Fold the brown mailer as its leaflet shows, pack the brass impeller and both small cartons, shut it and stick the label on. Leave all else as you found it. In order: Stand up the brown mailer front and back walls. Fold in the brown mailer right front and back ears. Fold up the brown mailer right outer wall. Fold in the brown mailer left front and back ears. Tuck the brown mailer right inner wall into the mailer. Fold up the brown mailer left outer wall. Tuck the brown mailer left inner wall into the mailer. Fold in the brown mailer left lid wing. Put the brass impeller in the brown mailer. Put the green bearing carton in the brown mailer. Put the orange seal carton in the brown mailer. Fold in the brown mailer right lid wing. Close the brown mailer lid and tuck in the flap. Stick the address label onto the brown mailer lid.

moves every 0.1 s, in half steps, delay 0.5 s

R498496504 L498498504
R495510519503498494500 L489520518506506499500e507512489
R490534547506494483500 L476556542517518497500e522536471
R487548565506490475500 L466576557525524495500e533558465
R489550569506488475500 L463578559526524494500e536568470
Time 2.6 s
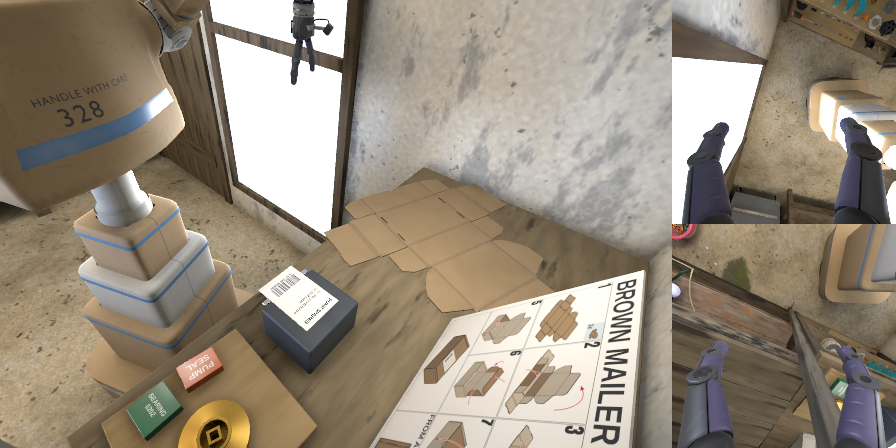C541 R387591264500600500530500595126t500426646i500574647e340499287 L479570507500600500470500405126t500575646i500426647e447492463

R490550571509488476500 L464580561527526496500e536570479
R491550572511490475500 L465584562527526496500e536572490
R490548571508490474500 L465582562527526496500
R488550572508490474500 L463582563527526496500
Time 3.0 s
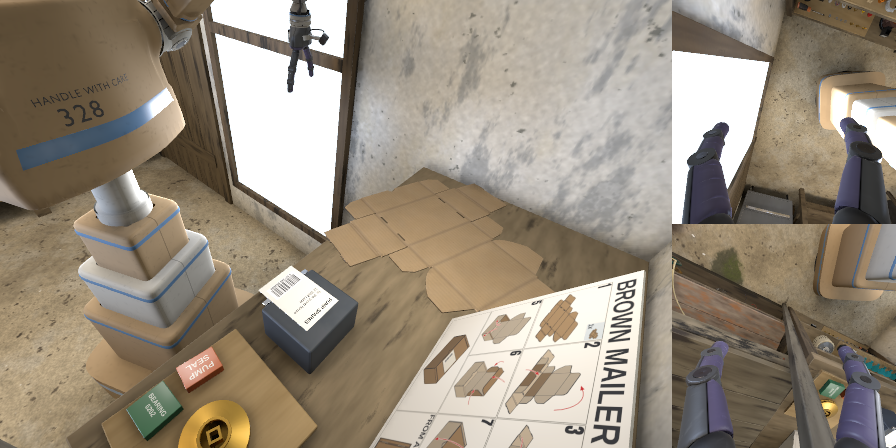C541 R385598272511599504526493596126t500426646i500574647e329506286 L475581514502599510459510409126t500575646i500426647e451499459

R486550568509490476500 L464580561527526496500
R487552570510488473500 L462584562527526496500
R489550569510490473500 L464582561527526496500
R488552567508490474500 L462582562526526494500
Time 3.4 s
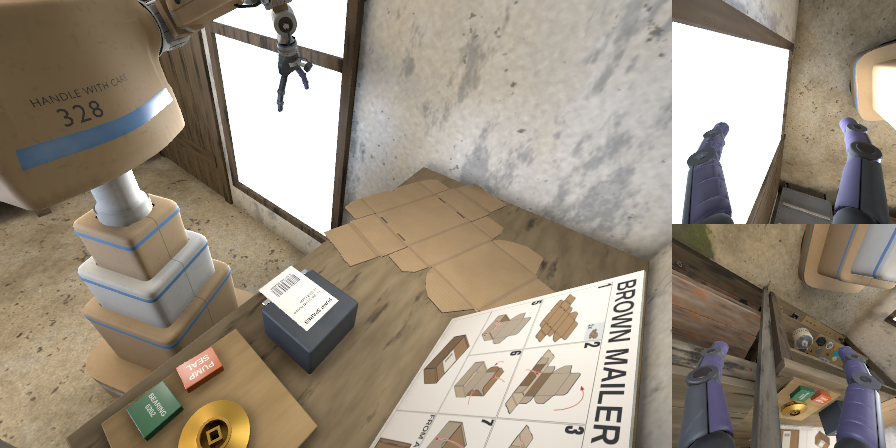C541 R384610288529595512515483597126t500426646i500574647e318511288 L467599527509595528443529423126t500575646i500426647e460514457

R488552567508490474500 L464582561526526494500e498632529
R489552569508490474500 L463582563526524494500e477652511
R492546562507490477500 L467572554525522495500e455652487
R500536551507492480500 L474556538520520495500e440632468
